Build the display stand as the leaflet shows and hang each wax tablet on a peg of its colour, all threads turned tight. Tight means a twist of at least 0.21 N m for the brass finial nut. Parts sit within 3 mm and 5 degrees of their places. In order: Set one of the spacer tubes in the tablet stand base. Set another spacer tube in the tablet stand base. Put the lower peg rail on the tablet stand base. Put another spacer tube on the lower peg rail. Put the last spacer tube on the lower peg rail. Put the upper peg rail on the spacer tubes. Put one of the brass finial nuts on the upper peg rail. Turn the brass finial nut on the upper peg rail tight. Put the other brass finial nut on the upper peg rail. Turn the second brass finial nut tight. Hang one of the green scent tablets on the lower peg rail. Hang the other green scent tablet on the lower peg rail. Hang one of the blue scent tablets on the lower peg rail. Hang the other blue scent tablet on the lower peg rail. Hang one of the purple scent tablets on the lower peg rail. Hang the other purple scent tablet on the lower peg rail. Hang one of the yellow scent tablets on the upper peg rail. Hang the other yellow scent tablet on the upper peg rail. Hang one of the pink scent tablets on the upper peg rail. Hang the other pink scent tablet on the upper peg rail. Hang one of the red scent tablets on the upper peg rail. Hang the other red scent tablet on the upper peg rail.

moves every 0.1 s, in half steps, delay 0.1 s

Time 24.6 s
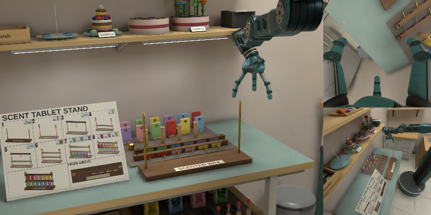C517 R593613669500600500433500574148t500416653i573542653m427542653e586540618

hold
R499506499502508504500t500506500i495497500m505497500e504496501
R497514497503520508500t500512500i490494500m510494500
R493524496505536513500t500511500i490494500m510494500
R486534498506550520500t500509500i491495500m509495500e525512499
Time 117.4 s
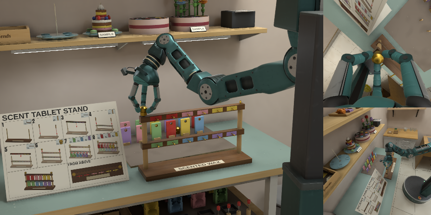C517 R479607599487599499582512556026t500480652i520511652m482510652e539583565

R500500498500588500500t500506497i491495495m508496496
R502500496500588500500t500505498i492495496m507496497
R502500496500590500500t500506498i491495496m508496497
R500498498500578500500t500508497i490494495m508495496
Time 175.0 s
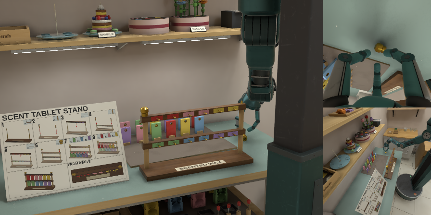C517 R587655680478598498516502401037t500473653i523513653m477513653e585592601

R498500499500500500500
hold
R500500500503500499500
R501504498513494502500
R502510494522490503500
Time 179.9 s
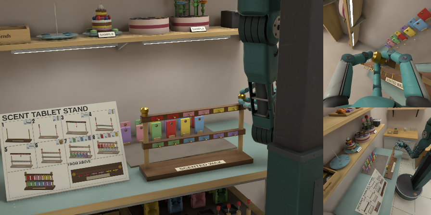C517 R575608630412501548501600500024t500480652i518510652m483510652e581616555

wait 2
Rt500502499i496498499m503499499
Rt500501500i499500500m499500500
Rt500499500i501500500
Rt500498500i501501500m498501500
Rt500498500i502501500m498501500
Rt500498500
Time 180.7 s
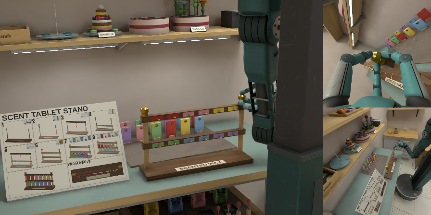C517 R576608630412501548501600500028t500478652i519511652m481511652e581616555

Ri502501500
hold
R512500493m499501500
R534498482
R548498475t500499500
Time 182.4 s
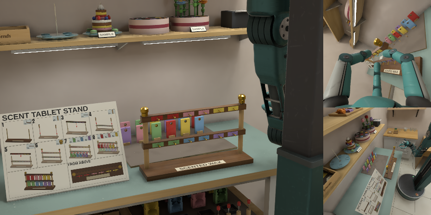C517 R598609613415501552502600500033t500475652i521512652m479512652e593615547

R502498497 B439502463
B438502463
B440502465
B446502467
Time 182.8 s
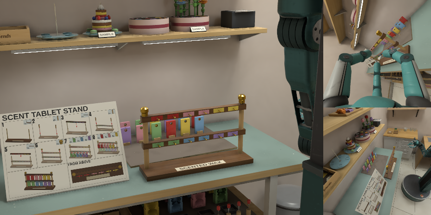C517 R622608587421501561501600500033t500475652i521512652m479512652e608615523

B454501472
B464501479
B477501486
R495502507 B490500494
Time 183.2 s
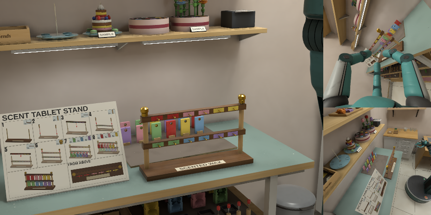C517 R636608566426501568501600500033t500475652i521512652m479512652e619615503

hold
hold
hold
hold
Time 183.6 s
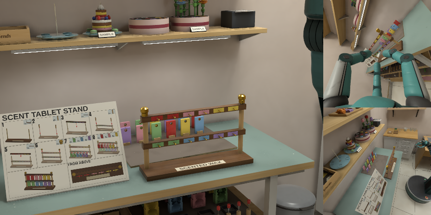C517 R636608566427501568501600500033t500475652i521512652m479512652e619615500

hold
R490500509510502491500t500497500i502501500m498501500
R478500526518506479500
R465500545530510464500i502501500m498501500
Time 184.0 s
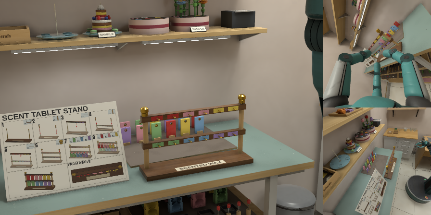C517 R635608567427501569506600505035t500474652i522513652m478513652e619615500

R454500558541514451500
R448500564548514443500
R444502567552514438500
R446502568550512435500
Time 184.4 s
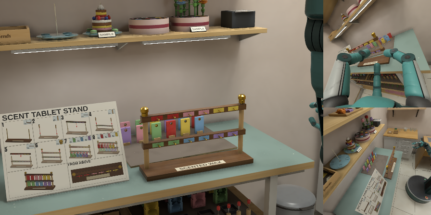C517 R625608580436505577544584532038t500472652i523514653m477513652e616615503

R447502566550510435500
R450502563550506435500
R454502558550502435500
R459500556550498435500
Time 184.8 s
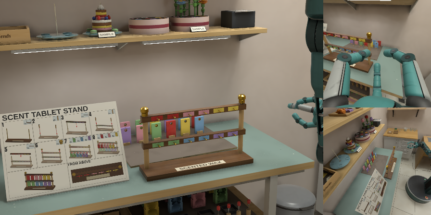C517 R614609595443503582577537552038t500472652i523514653m477514652e615614508

R462500554550494435500
R464498553550490435500
R466498549549484434500
R469496546548480436500
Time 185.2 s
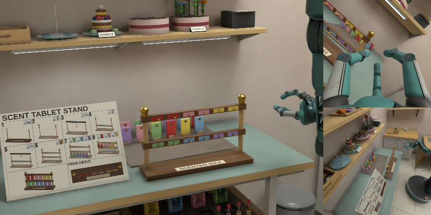C517 R605609606439500579577475559038t500472652i523514653m477514652e616612516

R471496545547476438500
R472496543545472438500
R473494541545470438500
R475494540543466439500
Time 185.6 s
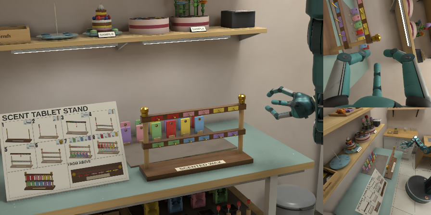C517 R598608616426506567541425552038t500472652i524514653m477514652e618607528

R476492538540462440500
R477490534538458439500
R478490533536456441500
R479486529533454442500
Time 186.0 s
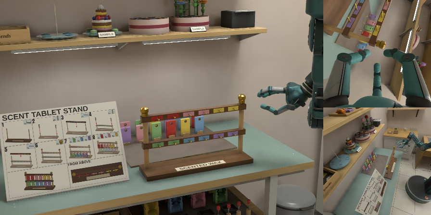C517 R593607622416521549496406533038t500472652i524514653m477514652e618599541

R480484527531452441500
R477482524531448443500
R476478519528446444500
R475476517524444445500
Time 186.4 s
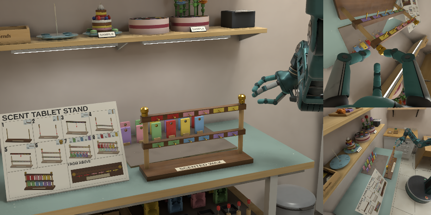C517 R588604628418553523445417494038t500472652i524514653m477514652e614588554

R472474513521442446500
R471474511519440447500
R469474508516438448500
R470478506514434450500
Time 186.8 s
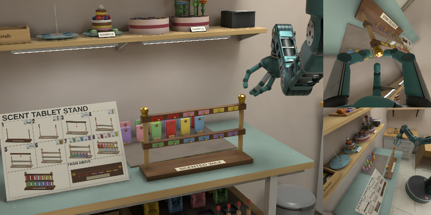C517 R583599631440580501429448453038t500472652i524514653m477514652e604578563

R471482503508434452500
R472488501503432455500
R472494501498432457500
R476504502494434462500
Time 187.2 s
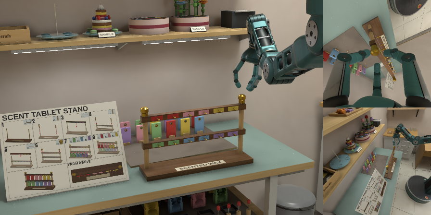C517 R577597631477596483448473419038t500472652i524514653m477514652e591569568

R478510501493438466500
R485512499493454476500
R492510499495470485500
R498506499496486492500
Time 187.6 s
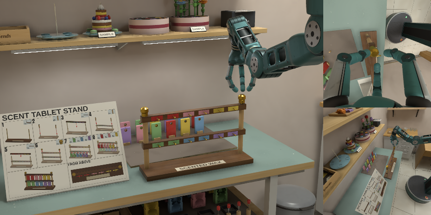C517 R574598631507597475479477405038t500472652i524514653m477514652e581564569

hold
hold
R500516500
R499530502501500503500
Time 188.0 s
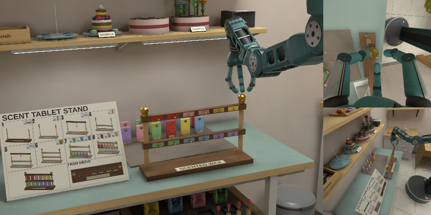C517 R574599631510596474482476405038t500472652i524514653m477514652e580563569

R499536504
R499532504t500503500i497499500m502499500
R499520502t500505500i496497500m504497500
Rt500505500
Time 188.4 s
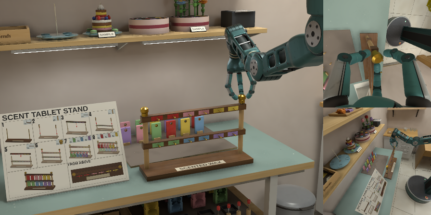C517 R574606631509596474482476405036t500474652i523513653m477513652e580566568

Rt500505500i495497500m504497500
Rt500505500i495497500m505497500
Rt500502499i497498498m503498498
Rt500505497i493496496m507496496
Rt500508496i489494494m511494494
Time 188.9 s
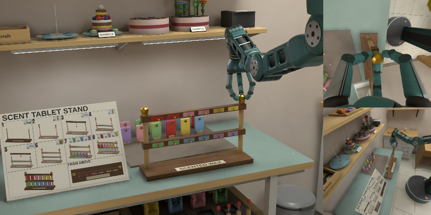C517 R574607631509596475482476404028t500478653i519511653m481511653e580566568

hold
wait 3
R499496502
hold
hold
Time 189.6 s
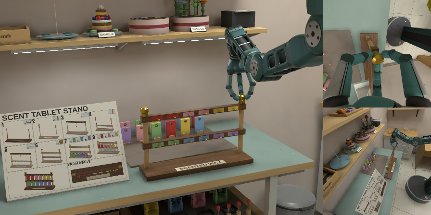C517 R574607631509596474482476404026t500479652i519511652m481511652e580566568

R499496502500512500500
R500496500500528500500
R502496501500556500500
R502496501500582500500
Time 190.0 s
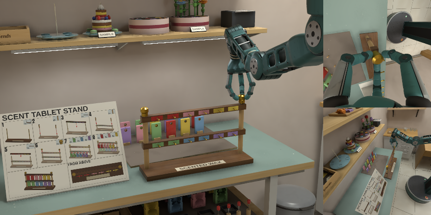C517 R574607631505596473468476408026t500479652i519511652m482511652e580565568

R503496499500592500500
R503496499500596500500
R503496499500596500500
R503496497501596498500
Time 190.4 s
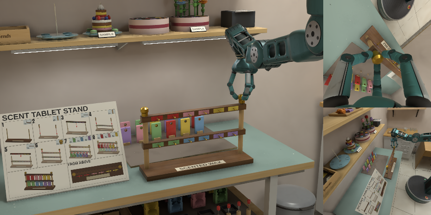C517 R574607631486596476417476450026t500479652i519511652m482511652e581556571

R501496496500594500500
R501496496500590500500
R501496498498568499500
R501496498497540501500t500506498i492495497m507496497
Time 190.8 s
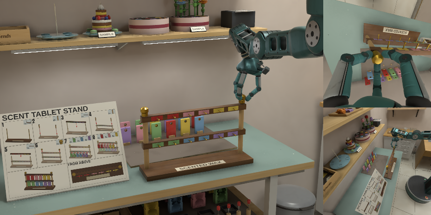C517 R574607631475596490404476512026t500479652i519511652m482511652e583550574

R500496500499508504500t500502499i497498499m502499499
R502496501499478508500t500499500i501500500m499500500
R501498503500442517500t500499500i501501500m499501500
R501500504501414522500t500498500i502501500m498501500
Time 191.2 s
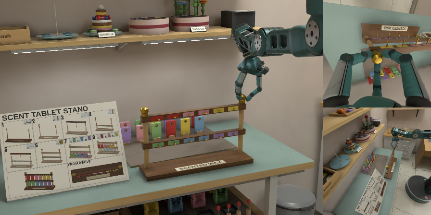C517 R574606631471595488405472510029t500477652i520511653m481511652e585547574

R499502504502402518500t500498500m498501500
R497500503505398510500i502501500m498501500
R495500502508398503500
R495500502510398497500t500499500m499501500
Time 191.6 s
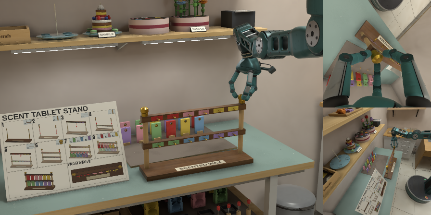C517 R574606631477592470426463443033t500475653i522512653m479512652e586549574

R494500500512398491500m499501500
R494500498515404486500t500503500i497498500m502499500
R495500496513430488500t500505500i495497500m504498500
R499500497507462492500t500505500
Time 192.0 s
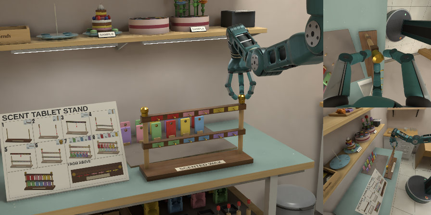C517 R574606631506596472481474405033t500476653i521512653m479512652e581562569

R500498500503494497500t500505500i499499499m504498500
R502500501501524498500t500502499i496498498m502499499
R502500501500560500500t500505497i492495496m506497497
R504500499500590500500t500506497i490494496m508496496
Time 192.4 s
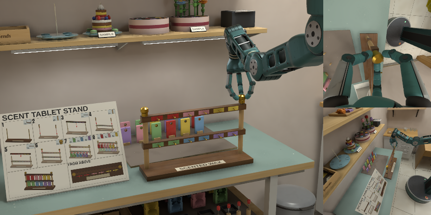C517 R574606631508596474477476406028t500478653i520511653m481511653e580566568

R504498499500604500500
R503498499500606500500t500507497m508495496
R503498497500606500500t500506498m507496497
R503498497500606500500
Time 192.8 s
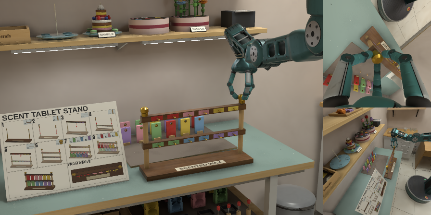C517 R574606631487596476418476449026t500479652i519511653m482511652e581556571

R501498496500604500500
R501498496500600500500
R501498498500574500500t500507497m508495496
R499498497500540500500t500506498i492496497m507496497
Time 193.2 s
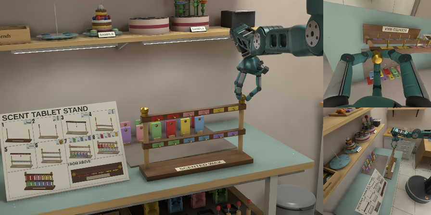C517 R574606631474596489404476512027t500479652i519511653m482511652e584546574

R498498499500506500500t500502499i497498499m502499499
R497498501500476500500t500499500i501500500m499500500
R497498503500440500500t500498500i501501500m499501500
R497500503500410500500t500498500i502501500m498501500
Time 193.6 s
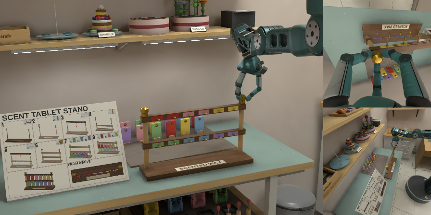C517 R574606631474596490404476516029t500477653i520511653m481511652e584546574

R497500503500396500500t500498500i502501500m498501500
R497502503500394500500
R497502503500394500500
R497500501500396500500i501501500
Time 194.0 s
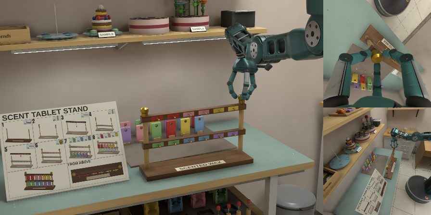C517 R574606631488596475421476444033t500475653i521512653m479512652e581553572

R498500499500396500500
R496500499500400500500t500504499i496498499m502499500
R498500499502426501500t500506499i494497499m504498500
R500500500502460501500
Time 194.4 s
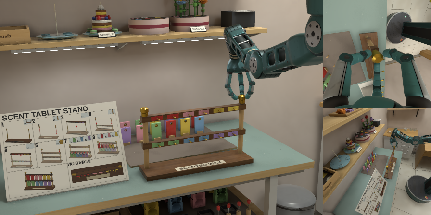C517 R574606631509596474480476405032t500476652i521512653m479512652e580564568

R502500501500494500500t500499500i500500499m504498500
R502500501498522499500t500502499i496498498m503498499
R503500499500560500500t500505498i491495496m507496497
R504502499500590500500t500507497m507496496
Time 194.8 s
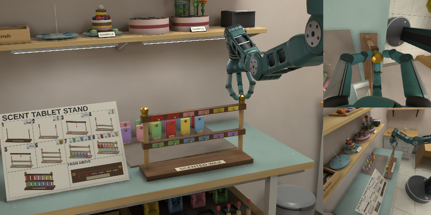C517 R574606631510596474483476404029t500477652i520512653m481511653e580565568

R504500499500604500500t500506498
R504500499500606500500t500506498
R503500499500606500500i491495496m508495496
R503500497500606500500
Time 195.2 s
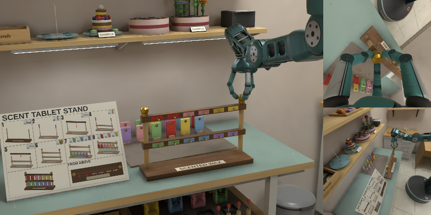C517 R574606631487596476418476449027t500479652i519511652m482511652e581556571

R501500496500604500500t500507497i490494496m509495496
R501500496498600499500
R501500498498572499500
R501500498500544500500t500508497i490494495m509494495
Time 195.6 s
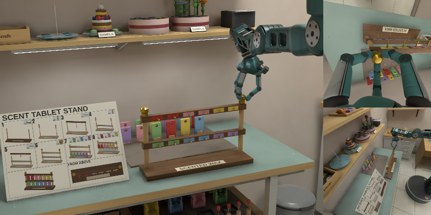C517 R574606631474596490405476519026t500479652i519511652m482511652e584545574

R500500500500520500500
hold
Ri490493495
Rm510494495
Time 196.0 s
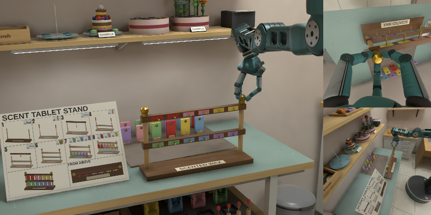C517 R574606631473596494408476531026t500479652i519511652m482510652e585544575

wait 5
R498502499500488500500t500504499i495497498m505497498
R497502501500470500500t500501500i499500500m501500500
R497502501500438500500t500499500i501501500m499500500
R497502503500410500500t500498500i501501500m499501500
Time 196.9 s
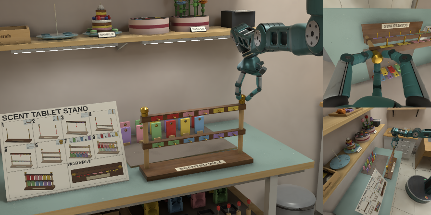C517 R574606631474596491405476521027t500478652i519511652m481511652e584543575

R496504505500398500500i502501500m499501500
R497502503502396501500
R496500501502394501500
R496500501500394500500
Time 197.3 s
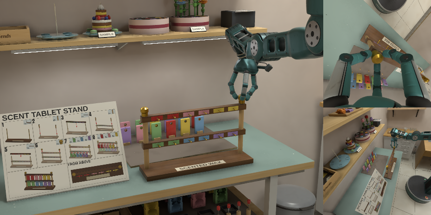C517 R574607631486596476415476453031t500476652i521512653m480512652e581553572

R497500501500396500500
R498500499500400500500t500502500i497498500m502499500
R498500499501426498500t500505500i495497500m504498500
R498500499501460498500
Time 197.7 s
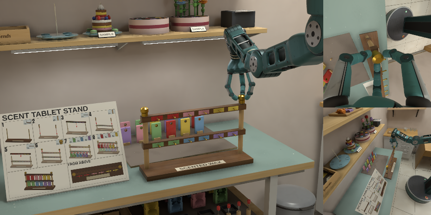C517 R574607631507596473474476407031t500476652i521512653m480512652e580565568

R500500500500494500500t500501500i497499499m501499500
R502500501499524502500t500503498i493496496m505497497
R504500499499560502500t500507496i489494494m509495495
R504500499500590500500t500508496i488493494m511494494
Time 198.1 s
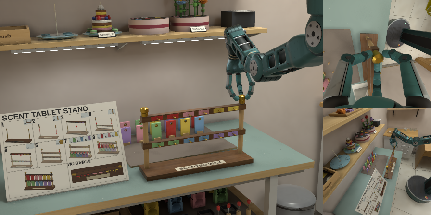C517 R574607631510596474482476404028t500478653i520511653m481511653e580566568

R504500499500602500500t500505498i492496497m507496497
R503500499500606500500
R503498497500606500500
R503500497500606500500i492495496m507496497
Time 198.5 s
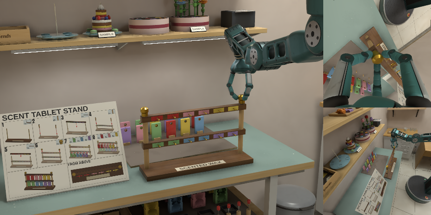C517 R574607631492596474430476433026t500479652i519511652m482510652e581556571

R501500496500604500500
R501498496500600500500
R501498496498574499500t500506498m508495496
R499500497498540499500t500505498i493496497m507496497
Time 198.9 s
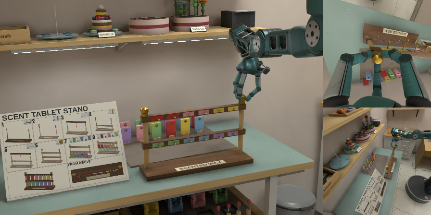C517 R574607631474596489404476512027t500478652i519511652m482511652e584548574

R498500499500506500500t500502499i498499499m502499499
R498498499500478500500t500499500i501500500m499500500
R497498501500440500500t500498500m499501500
R497500503500410500500t500498500i502501500m499501500
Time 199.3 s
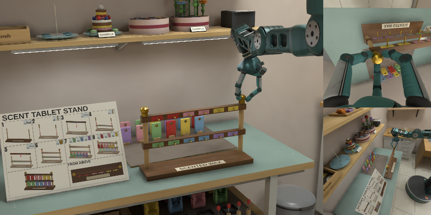C517 R574607631474596492405476522028t500478652i519511653m481511652e584546574

R496502505500396500500t500499500m499501500
R496502505500394500500t500499500
R497500503500396500500
R497500501500394500500
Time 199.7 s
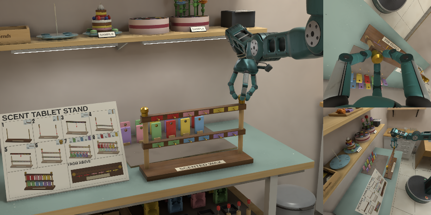C517 R574607631486596476415476453032t500475652i521512653m479512652e581552572

R498500499502394501500i501500500
R496500499502400501500t500502500i497498500m502499500
R498500499501428498500t500505500i495497500m504498500
R500500500500460500500
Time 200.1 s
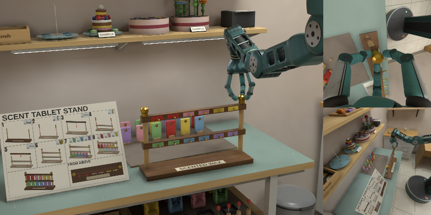C517 R574607631507596474474476407032t500475652i521512653m479512652e580565568

R500500500500492500500t500505500i500500499m504498500
R502500501500522500500t500502499i495497498m503498499
R503500499499560502500t500505497i490494495m507496496
R505500498499592502500m508496496
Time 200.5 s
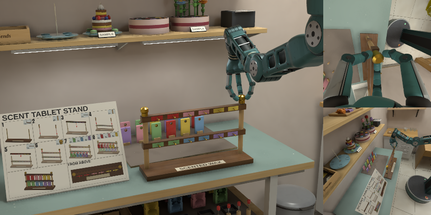C517 R574607631510596475483477404028t500479653i520512653m482511653e580566567

R505500498500604500500
R505500498498604499500t500506498
R503498497498606499500
R503498497501606498500
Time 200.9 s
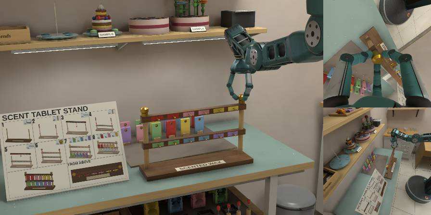C517 R574607631489596474423475441026t500478652i519511653m482510652e581556571

R501498496501606498500
R502498494500600500500
R499498496500572500500
R499500497500540500500t500504498i494496497m505497497
